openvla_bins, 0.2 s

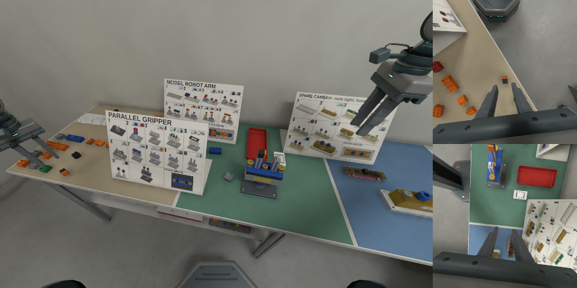R 440 -53 469, 0 70 72, 24 -70 68, 38. L -695 64 632, 0 69 72, -58 59 -56, 38. Base. Head 0 46. Camera 609, 0 -69 -72

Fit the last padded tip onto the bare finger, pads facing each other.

128 128 128 128 128 128 75 128 132 132 128 129 129 76 128 128 128 128 128
